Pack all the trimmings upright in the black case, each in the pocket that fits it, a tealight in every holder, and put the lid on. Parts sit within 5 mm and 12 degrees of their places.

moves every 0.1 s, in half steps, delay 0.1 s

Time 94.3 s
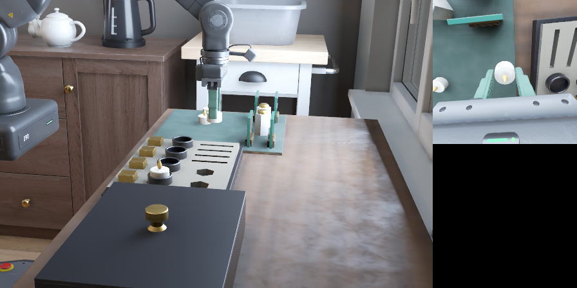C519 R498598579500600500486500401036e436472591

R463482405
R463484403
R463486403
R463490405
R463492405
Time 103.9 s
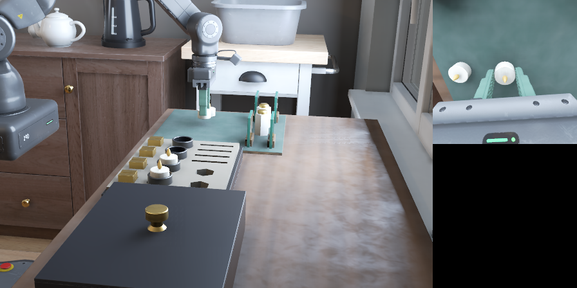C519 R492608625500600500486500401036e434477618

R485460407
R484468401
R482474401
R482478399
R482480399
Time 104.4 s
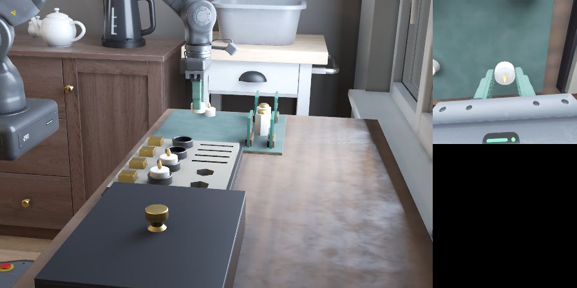C519 R488598601500600500486500401036e429468602

R484482399
R482484399
R482486399
R482488399
R484492397
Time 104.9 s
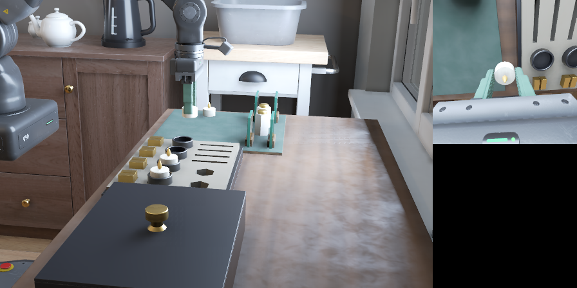C519 R484594573500600500486500401036e426464587

R484496399
R482502401
R483508407
R487518423
R490526443
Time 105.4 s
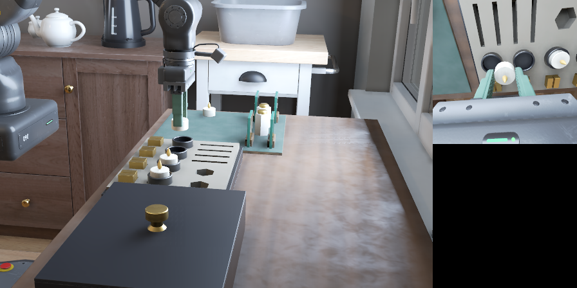C519 R480594545500600500486500401036e426465573

R495526468
R497520488
R498510496
hold
hold
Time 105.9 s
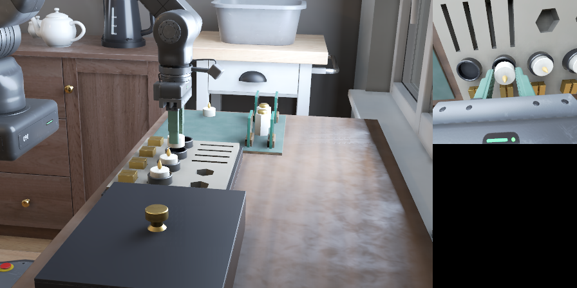C519 R479600537500600500486500401036e430468567

R498498502
hold
hold
R498500502
R498500504
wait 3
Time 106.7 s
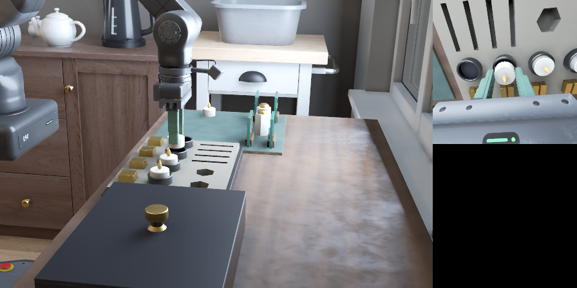C519 R479600537500600500486500401036e430468568

R498500500
R500504500
R500508500
R498512502
R498516502
R498516500
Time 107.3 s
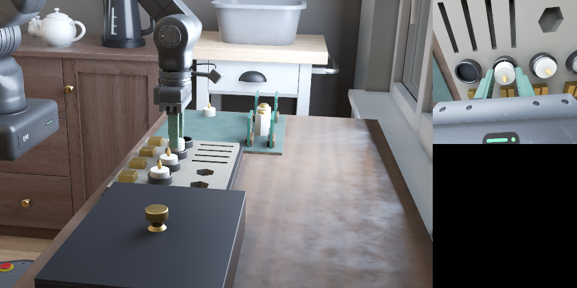C519 R479602537500600500486500401036e431469567

R498510500
hold
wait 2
R500498500500500500510
hold
hold
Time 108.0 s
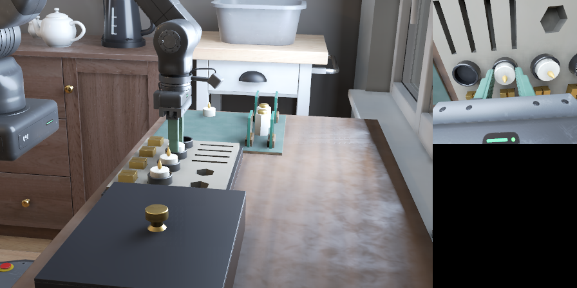C519 R479604537500600500486500401036e433471567

hold
R498494500
R498484500
R498470504500500500504
R499458508
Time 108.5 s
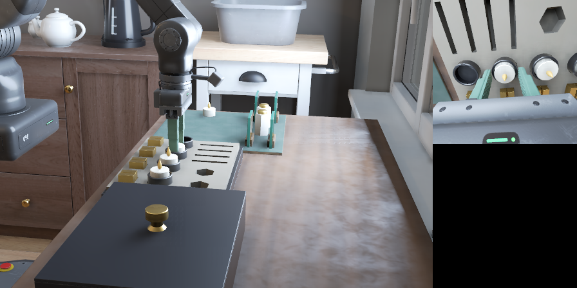C519 R479603537500600500486500401046e432470567

R502448526
R507444556
R510452581
R513472597
R516492605
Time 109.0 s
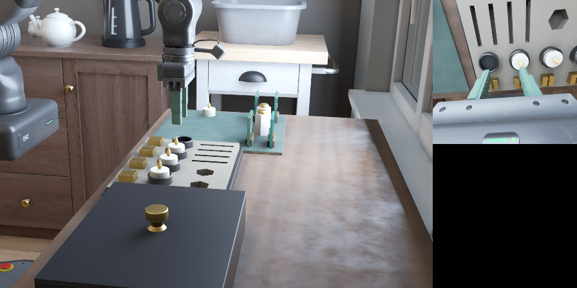C519 R480590548500600500486500401050e424463575

R514504607
R514508607
R514510607
R514512605
R514512605
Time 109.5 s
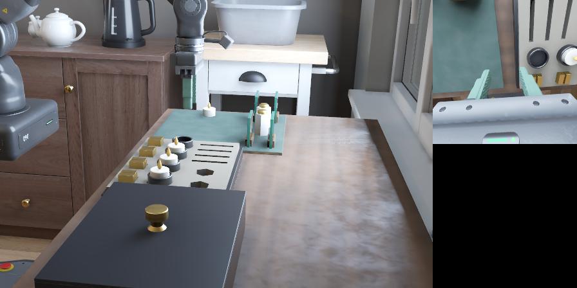C519 R485591578500600499486499401050e424463590

R514510605
R514510605
R514512605
R514514605
R514514605
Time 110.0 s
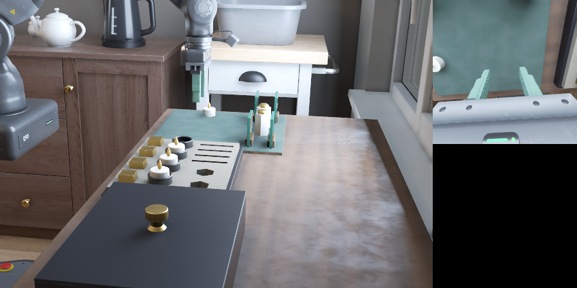C519 R489594607500600499486499401050e427467605

R514514605
R514516603
R514518601
R513518591
R509518575
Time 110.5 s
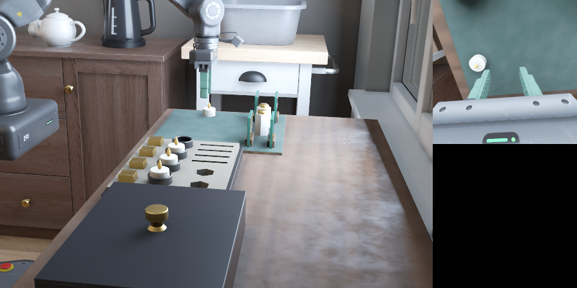C519 R493599636500600499486499401050e430474621

R507518554
R503516532
R501510514
R498504504
R498500500
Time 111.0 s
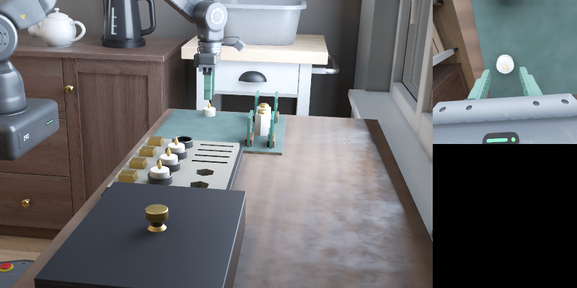C519 R495604649500600499486499401050e432480629

hold
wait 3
R498498496
hold
hold
hold
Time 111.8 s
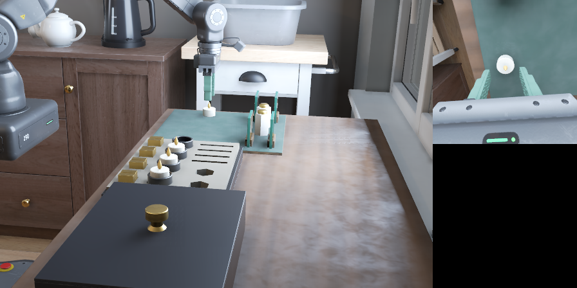C519 R495604649500600500486500401050e432481629

R498518496
R498538496
R500546496
R500538498
R498520498
hold
